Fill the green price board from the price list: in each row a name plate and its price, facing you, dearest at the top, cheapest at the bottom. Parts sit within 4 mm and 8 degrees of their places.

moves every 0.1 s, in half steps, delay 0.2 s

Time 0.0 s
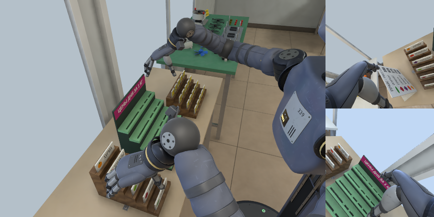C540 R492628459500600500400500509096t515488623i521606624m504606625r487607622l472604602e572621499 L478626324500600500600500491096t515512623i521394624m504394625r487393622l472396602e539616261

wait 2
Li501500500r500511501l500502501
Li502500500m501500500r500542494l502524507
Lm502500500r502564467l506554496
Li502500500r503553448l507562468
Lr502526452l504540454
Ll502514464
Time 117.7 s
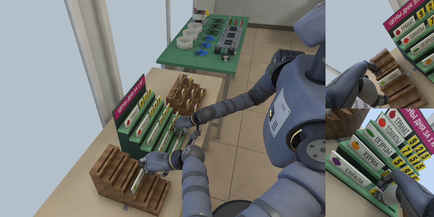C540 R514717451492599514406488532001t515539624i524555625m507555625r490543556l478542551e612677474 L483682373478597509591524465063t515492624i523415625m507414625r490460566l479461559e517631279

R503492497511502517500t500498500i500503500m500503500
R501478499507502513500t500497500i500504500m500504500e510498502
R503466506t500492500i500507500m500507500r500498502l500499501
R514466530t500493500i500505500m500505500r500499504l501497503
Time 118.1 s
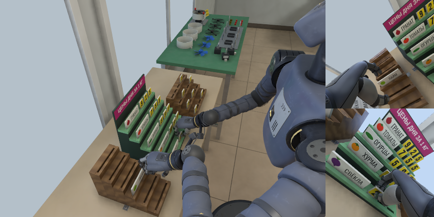C540 R514715450482596520408476532007t515536625i524558625m506558625r490543556l478542551e616677474 L484682373478597509591524465063t515492624i523415625m507414625r490460566l479461559e517631279

R526472558r500498507l501498505
R538482579t500499500l500500504
R543488591r500500504l500500503
R544492595r500500502e552420569
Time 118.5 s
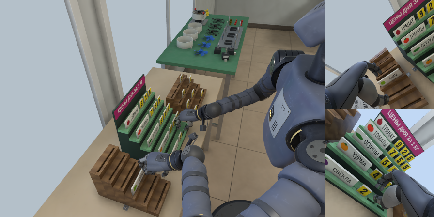C540 R519709462482596520408476532018t515530625i524563625m506563625r490541562l479539556e622670483 L483682373478597509591524465063t515492624i523415625m507414625r490460566l479461559e517631279

R544494595r500500502l500500502e550410566
R544496595e546406556
R544498595r500500502l500500502e539402548
R544498595
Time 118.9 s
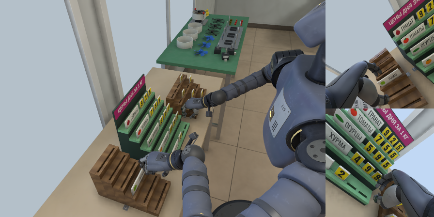C540 R529707482482596520408476532018t515530625i524563625m506563625r490541564l478540558e633651497 L483682373478597509591524465063t515492624i523415625m507414625r490460566l479461559e517631279

R543498597r500499501
R543500597
R541500595l501500500
R543502594
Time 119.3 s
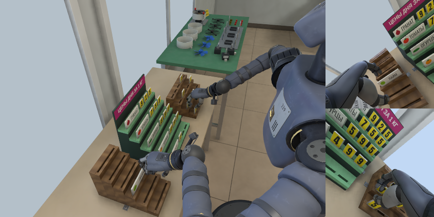C540 R538707504481596519408476532018t515530625i524563625m506563625r490540566l478539559e639630504 L483682373478597509591524465063t515492624i523415625m507414625r490460566l479461559e517631279

R544502595
R544504598e535496484
R543504597e525498488
R540508594
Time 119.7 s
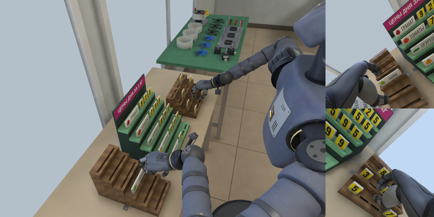C540 R547708524482596519408476532018t515530625i524563625m506563625r490540566l479539559e646624503 L483682373478597509591524465063t515492624i523415625m507414625r490460566l479461559e517631279

R535514588
R526522566
R515530540
R508534517
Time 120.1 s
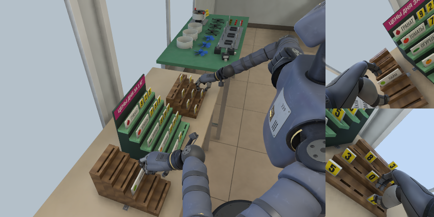C540 R555711543482596519408476532018t515530625i524563625m506563625r490540566l479539559e646622504 L483682373478597509591524465063t515492624i523415625m507414625r490460566l479461559e517631279

R503532503
R499520499
hold
hold
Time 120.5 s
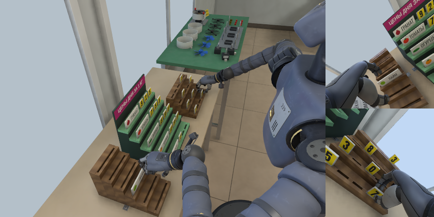C540 R556717545482596520408476532018t515530625i524563625m506563625r490540566l479539559e644628503 L483682373478597509591524465063t515492624i523415625m507414625r490460566l479461559e517631279

R501498499
hold
hold
R500500500499502499500t500505500i500496500m500496500
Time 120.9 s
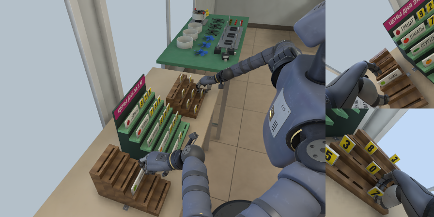C540 R556717545482596520408476532018t515530625i524563625m506563625r490540566l479539559e644628503 L483682373478597509591524465063t515492624i523415625m507414625r490460566l479461559e517631279

R500500500499502496500t500506500i500495500m500495500
R497500500499500493500t500506500i500495500m500495500
R497500500496502493500t500506500i500495500m500495500
R499498501496502493500t500505500i500495500m500495500
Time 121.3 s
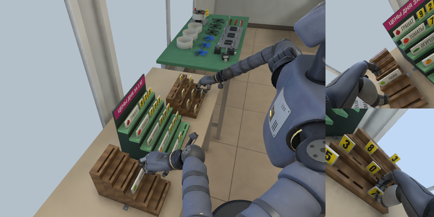C540 R556717545485597519408479533009t515535625i524559625m506559625r490540566l479539559e642625504 L483682373478597509591524465063t515492624i523415625m507414625r490460566l479461559e517631279

R500496500498502491500t500505500i500495500m500495500
R501484501t500503499m500498499
R499470499499500499500t501510496i499496498m500496497r500500499
R492464488t502518493i498493497m500493496r500500497l500500497e510482499
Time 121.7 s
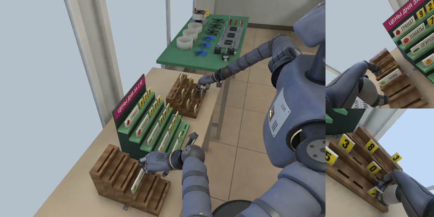C540 R556716545490598517407484535003t515537626i525555626m506555626r490540566l479539559e639620507 L483682373478597509591524465063t515492624i523415625m507414625r490460566l479461559e517631279

R485464478t503523491i497491496m500490495e522504491
R481464471r500500497e530512486
R470466446r500500497l501501498e528532483
R455472419499500499500r500500497l501501498e519556480
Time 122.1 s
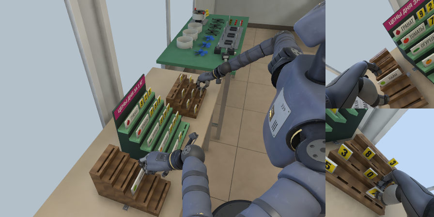C540 R553708541490598517407485534001t515539624i524555625m507555625r490540563l479539557e643618506 L483682373478597509591524465063t515492624i523415625m507414625r490460566l479461559e517631279

R447480404t502520492r500500497l501501498e506558483
R446486400499500499500r500500497l500500498e488548492
R450492399
R450496399r500501497l500500498
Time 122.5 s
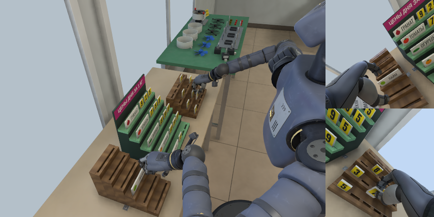C540 R543703521491598516407486535001t515539624i523555625m507555625r490540560l479540554e644630502 L483682373478597509591524465063t515492624i523415625m507414625r490460566l479461559e517631279

R453500399499500499500
R453502399
R455504398r499501499l500501499
R456504396499498499500
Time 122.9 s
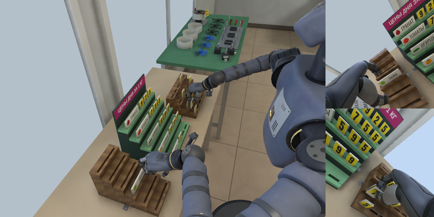C540 R532703499492598516407487535001t515539624i523555625m507555625r491541557l479540552e636643500 L483682373478597509591524465063t515492624i523415625m507414625r490460566l479461559e517631279

R456508396
R459512396r500502499l500501499
R463518401
R468524410499500499500e450562446
